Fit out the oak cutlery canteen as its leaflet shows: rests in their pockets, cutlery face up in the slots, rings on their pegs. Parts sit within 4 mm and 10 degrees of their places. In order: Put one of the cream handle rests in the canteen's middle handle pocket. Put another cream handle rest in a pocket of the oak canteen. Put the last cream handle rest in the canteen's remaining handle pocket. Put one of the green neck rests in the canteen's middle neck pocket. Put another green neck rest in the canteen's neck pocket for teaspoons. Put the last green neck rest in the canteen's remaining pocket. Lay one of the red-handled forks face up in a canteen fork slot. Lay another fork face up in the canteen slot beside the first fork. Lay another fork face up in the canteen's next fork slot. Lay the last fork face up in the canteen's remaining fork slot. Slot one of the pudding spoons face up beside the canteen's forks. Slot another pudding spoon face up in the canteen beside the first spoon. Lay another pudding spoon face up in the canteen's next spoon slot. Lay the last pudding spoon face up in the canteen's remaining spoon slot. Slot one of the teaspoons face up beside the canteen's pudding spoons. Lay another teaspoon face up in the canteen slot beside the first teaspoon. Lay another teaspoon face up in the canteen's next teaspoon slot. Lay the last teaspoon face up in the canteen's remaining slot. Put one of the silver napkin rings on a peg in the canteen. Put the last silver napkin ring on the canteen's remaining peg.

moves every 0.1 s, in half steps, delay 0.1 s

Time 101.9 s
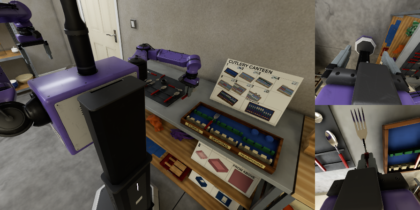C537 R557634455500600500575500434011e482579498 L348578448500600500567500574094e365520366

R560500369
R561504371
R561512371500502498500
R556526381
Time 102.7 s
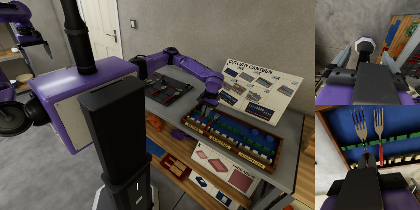C537 R575641416500600501575501433011e523579483 L348578448500600500567500574094e365520366

hold
R500506500
hold
hold
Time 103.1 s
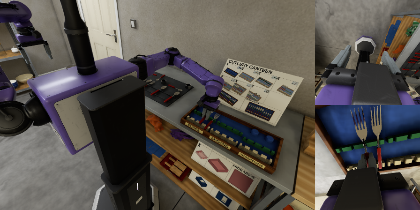C537 R575644415501600500575500433011e525579482 L348578448500600500567500574094e365520366

R500500500
R500504500
R500510500
R500516498500498502500
R500518498
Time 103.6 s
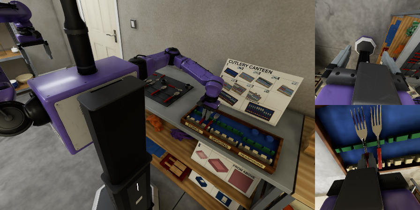C537 R575645415501600500575500433011e525579482 L348578448500600500567500574094e365520366

R500518498
R500516500
R500514500
R500512500
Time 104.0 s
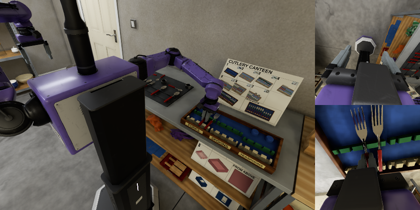C537 R575648415500600500575501434011e526579481 L348578448500600500567500574094e365520366

hold
hold
hold
R500500500500500500514
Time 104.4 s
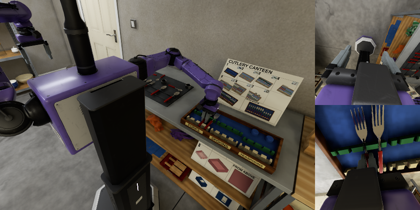C537 R575649415500600500575500434011e526579481 L348578448500600500567500574094e365520366

hold
hold
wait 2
R500494500
R500488500
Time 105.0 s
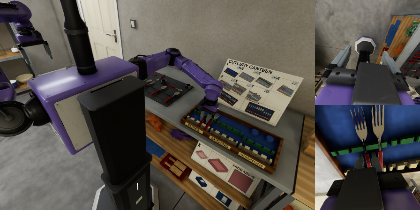C537 R575649415500600500575501434025e526579481 L348578448500600500567500574094e365520366

R500476500
R496466502
R488454521
R477446545
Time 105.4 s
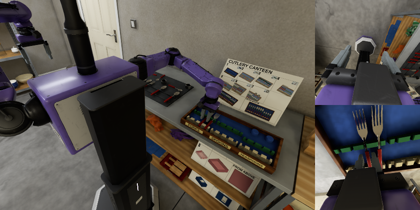C537 R575645416500600500575500434025e526579482 L348578448500600500567500574094e365520366

R462456576
R450472600
R442490615500500500500
R440498619
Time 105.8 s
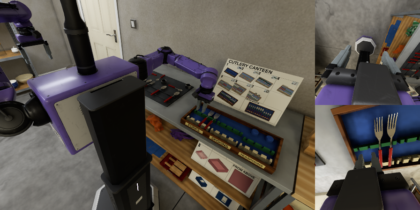C537 R569638428500600500575500434025e515580489 L348578448500600500567500574094e365520366

R440500619e374504540
R440500619e372500530
R438500619e371494520
R436500617e374488509
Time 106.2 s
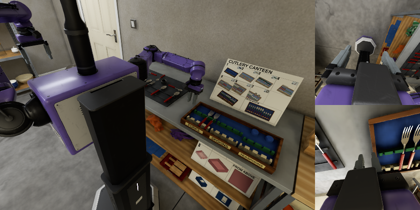C537 R559638449501600500575499434025e493581497 L348578448500600500567500574094e365520366

R432500616e377486499
R430500612e378484491 Le498496500
R423502611e381482483
R417502605e386478472
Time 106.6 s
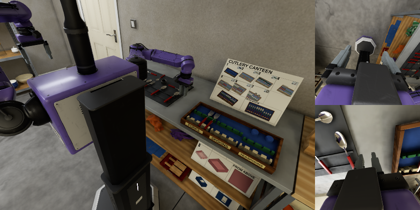C537 R547638469501600500575499434025e471579498 L348578448500600500567500574094e365519366

R412500600e388478466
R408498596e395478459
R403500589e394480451
R396500584500498502500e404480446
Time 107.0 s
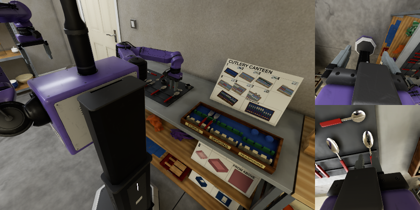C537 R534638484500600500575500434025e451576492 L348578448500600500567500574094e365520366

R391500574e403478438
R387498568e410482433
R384500561
R381502557
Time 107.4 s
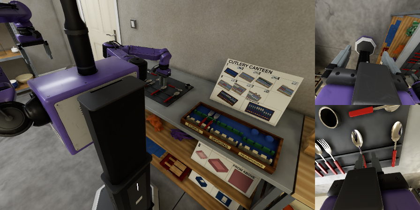C537 R513638499500600500575500434025e434572482 L348578448500600500567500574094e365520366

R379504555e436484426
R381506555500500500500e442490428
R393512550e455500440
R408516542e469498453
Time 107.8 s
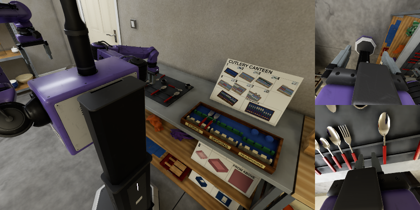C537 R493639509500600500575499434025e422570469 L348578448500600500567500574094e365520366

R437524529
R463524516
R485516508
hold
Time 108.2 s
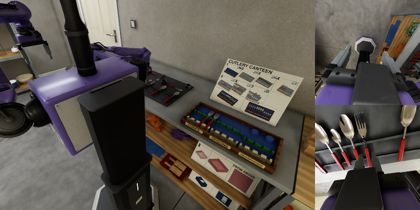C537 R482643514500600499575499434025e417570463 L348578448500600500567500574094e365521366

hold
hold
R500510498
R502520498
R502536498
